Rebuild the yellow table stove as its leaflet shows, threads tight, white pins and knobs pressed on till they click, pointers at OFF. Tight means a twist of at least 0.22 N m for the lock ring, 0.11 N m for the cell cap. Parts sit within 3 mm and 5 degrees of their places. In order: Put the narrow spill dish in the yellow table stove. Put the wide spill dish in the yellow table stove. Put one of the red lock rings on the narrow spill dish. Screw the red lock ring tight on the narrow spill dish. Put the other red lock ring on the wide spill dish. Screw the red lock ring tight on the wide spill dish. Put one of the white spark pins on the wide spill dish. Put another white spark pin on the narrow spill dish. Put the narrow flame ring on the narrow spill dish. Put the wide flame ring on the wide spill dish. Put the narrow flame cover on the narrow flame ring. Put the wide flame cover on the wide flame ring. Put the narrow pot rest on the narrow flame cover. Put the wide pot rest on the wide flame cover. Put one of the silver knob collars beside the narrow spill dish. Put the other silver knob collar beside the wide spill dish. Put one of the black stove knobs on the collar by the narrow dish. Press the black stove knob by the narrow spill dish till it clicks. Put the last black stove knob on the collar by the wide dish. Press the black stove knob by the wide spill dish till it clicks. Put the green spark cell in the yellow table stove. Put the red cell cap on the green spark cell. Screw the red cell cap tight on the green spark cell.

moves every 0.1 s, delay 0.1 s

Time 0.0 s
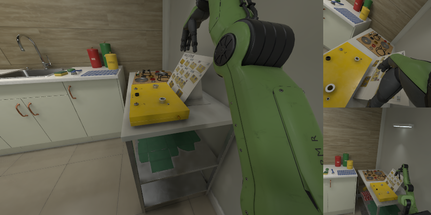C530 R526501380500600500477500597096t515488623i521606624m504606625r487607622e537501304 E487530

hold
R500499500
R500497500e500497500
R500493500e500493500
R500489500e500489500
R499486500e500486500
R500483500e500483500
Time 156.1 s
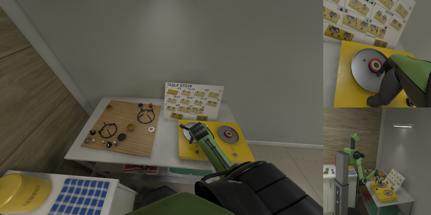C548 R548658327491599489561514578039t515508624i515579625m506544574r490540566e576626252 E482548

R488501519500492500500i500506500
R495500523500499500500i499507500
R505500524500506500500i499508500
R513501522500511500500i499510500
R519501515500515500500i498510500
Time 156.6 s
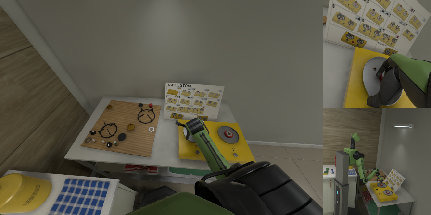C548 R544658336492599488553514584039t515508625i516580625m506544574r490540566e570628259 E482548

R523501507500518500500i498508500
R523500497500519500500i497504500
R519500488500518500500
R513500481499513499500i498497500
R506500477i499494500
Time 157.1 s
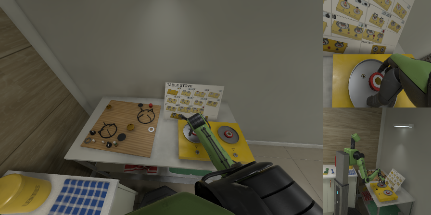C548 R552658339489599491574514565046t515508624i515593625m506544574r490540566e573626262 E482548

R497500475500497500500i499492500
R490499476500488500500i500492500
R485499482500483500500i501492500
R482500490500481500500i502492500
R480501500500481500500i503495500
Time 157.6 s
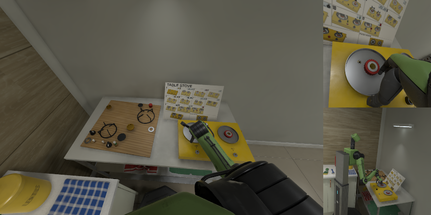C548 R551658328491599490569514571043t515508624i512587625m506544574r490540566e576625253 E482548

R480501509500483500500
R484500518500489500500i502501501
R491501523i501504501
R500501525500503500500i501505501
R509501523500509500500i500507500
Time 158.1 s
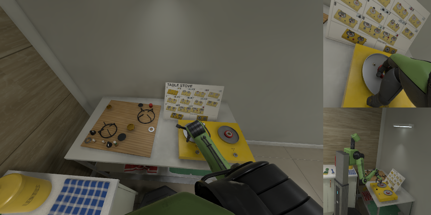C548 R544658333493599488550514585038t515508625i516579625m506544574r490540566e571628255 E482548

R516501517500514500500i499508500
R521501511500517500500i498508500
R523501501500519500500i498507500
R521501492500519500500
R516500484500515499500i497499500
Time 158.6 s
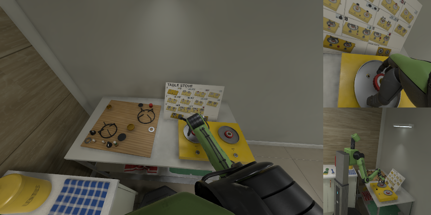C548 R550658340490599490568514572044t515508625i517590626m506544574r490540566e571626263 E482548

R510500479500510499500i497496500
R504500480i497493500
R499500484499500500500i499492500
R498500491i500492500
Ri501493500
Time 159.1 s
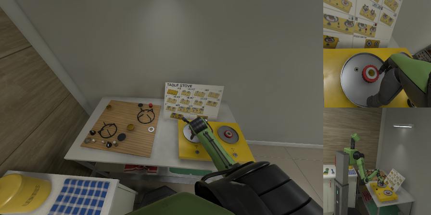C548 R554659333489599492578514562044t515508624i513590625m506544574r490540566e576625258 E482548

R499500500500500500500i501493500
Ri502493500
R498499499500499500500
R494499492500493500500
R488499486500486500500i503494501
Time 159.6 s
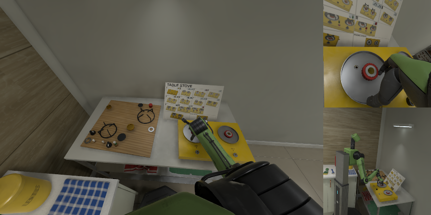C548 R554659332489599491577514562042t515508624i513587625m506544574r490540566e576625257 E482548

R484499487501482500500
R481499492501481500500
R480500502500482500500
R481501511500484500500i501503500
R486501519i499505500
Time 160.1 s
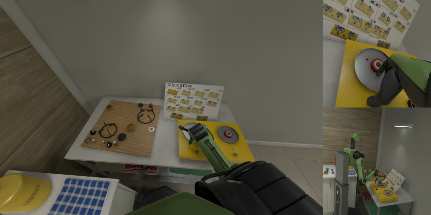C548 R547658327492599489557514581039t515508624i516580626m506544574r490540566e575626251 E482548

R494501522i499507500
R503500524500504500500i499508500
R511501523500510500500i498509500
R518501517500515500500i498510499
R522501509500518500500i497508499
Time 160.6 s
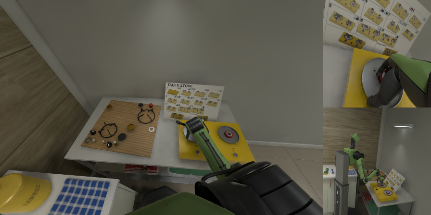C548 R545659338492599489555514582040t515508625i517582626m506544574r490540566e570628260 E482548

R523500498500519500500i497506499
R520500490500518500500i497501500
R514500482499514499500i498497500
R507500479499508500500i499494500
R502499482i500493500
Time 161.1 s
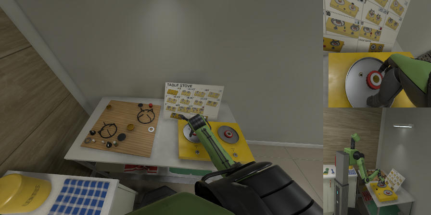C548 R553659338489599491575514565046t515508624i514593625m506544574r490540566e573626261 E482548

R499499488500499500500i501492501
R498499494i501493501
Ri501493501
Ri502493500
Ri502493500
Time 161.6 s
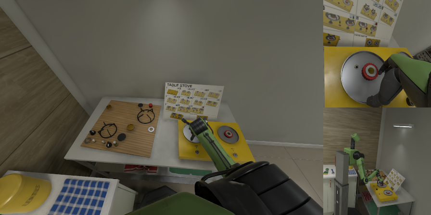C548 R554659332489599491577514563043t515508624i513588625m506544574r490540566e576625257 E482548

hold
Ri503494501
R498500501
hold
R496500498500496500500
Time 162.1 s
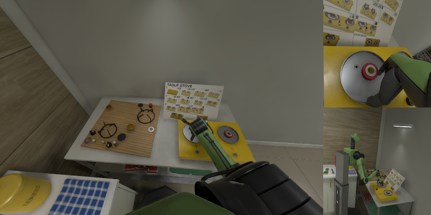C548 R554659332489599491577514562042t515508624i514586625m506544574r490540566e576625257 E482548

R490500490500489500500
R484499486501483501500i503494500
R480499489501480501500
R479500498500481500500i503498500
R480501509500483500500i501502500
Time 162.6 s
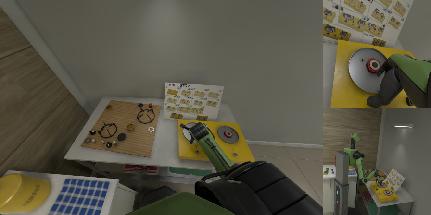C548 R549658327491599490563514576039t515508624i516580625m506544574r490540566e576625252 E482548

R484501517500488500500i499505500
R491501521500495500500i498506500
R499500524500502500500i498507500
R508500523500509500500i498509500
R515500519500514500500i497510500
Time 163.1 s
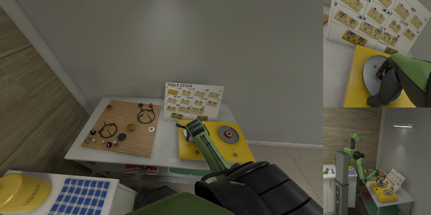C548 R544659335493599488551514585039t515508625i517580626m506544574r490540566e570628257 E482548

R521501511500517500500i497509499
R524501502500518499500
R522501493500518499500i497501499
R516500485500516500500i498497500
R509499479500510500500i499495500
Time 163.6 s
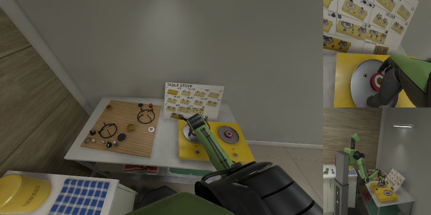C548 R552659339490599490571514569046t515508625i514593625m506544574r490540566e572626262 E482548

R503499479i500493501
R500500485i500491501
R499500493i501491501
Ri501492501
R499500500500499500500i502494500
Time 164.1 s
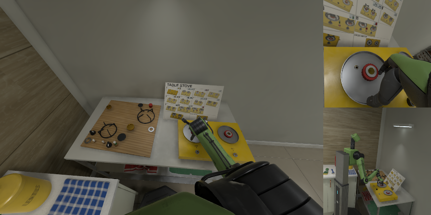C548 R554659332489599491577514562043t515508624i513588625m506544574r490540566e576625258 E482548

hold
hold
R492499492500492500500i503495501
R485499485500484500500
R481499486500480500500
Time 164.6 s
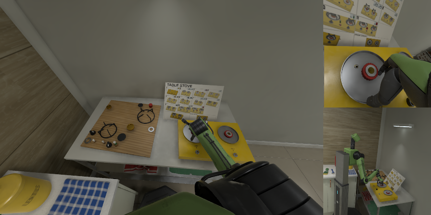C548 R553659331490599491575514565042t515508624i513587625m506544574r490540566e576625256 E482548

R480499494500481500500i503496500
R480500505500483500500
R482501513500486500500i501502500
R488501520i499504500
R496501522500499500500i499506500
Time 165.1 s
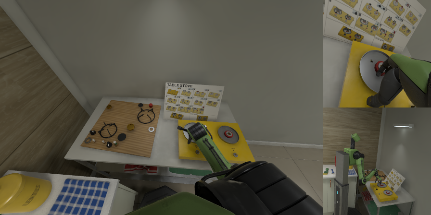C548 R545659329493599488551514585039t515508625i516580625m506544574r490540566e573627252 E482548

R504500523501505500500i498507500
R512501521501511500500i498509500
R518501516500515500500i498509499
R522501508500518500500i497508499
R523500497499519499500i497505499
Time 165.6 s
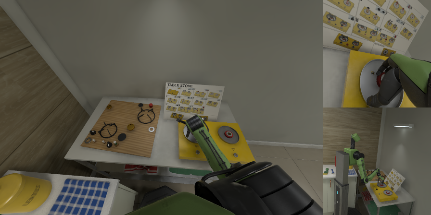C548 R547659340491599489559514579042t515508625i517586626m506544574r490540566e570627261 E482548

R520500489500518499500
R514500484500513499500i498497500
R507500482500508500500i499495500
R502499488i500494500
Ri500493501
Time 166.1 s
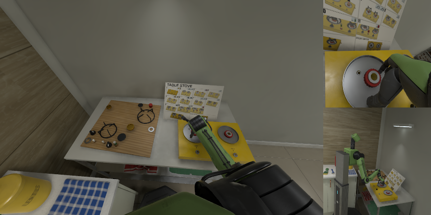C548 R554659336489599492577514562045t515508624i513592625m506544574r490540566e575625260 E482548

Ri501492501
Ri501492501
Ri502492501
R499500497
R498500495i503492501
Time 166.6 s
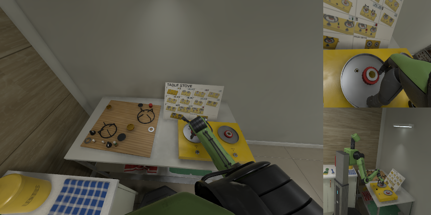C548 R554659334489599492578514561044t515508624i513589625m506544574r490540566e575625259 E482548

R498500494i502491500
R497500494500499500500i502492500
R497500494500497500500i502492500
R496499494500496500500i502493500
R495499495500496500500
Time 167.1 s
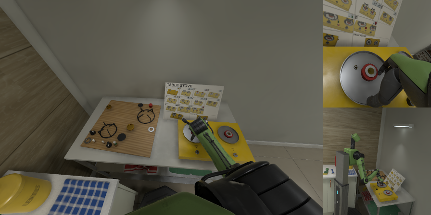C548 R554659332489599491577514562042t515508624i514585625m506544574r490540566e576625257 E482548

R495499495500496500500i502495500
R495500495500496500500
R494500496500495500500i502497500
R494500496500494500500
R494500496501494500500i501501501
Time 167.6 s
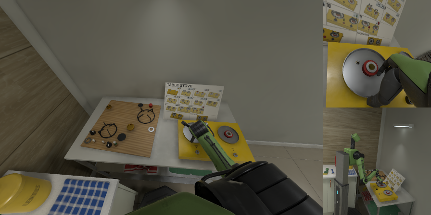C548 R553659329490599490573514567039t515508625i516581625m506544574r490540566e577625254 E482548

R495500496500494500500
R494500497500494500500i500502500
R493501498500494500500i500502500
R493501498500494500500i500503500
R493500499500493500500i501504500
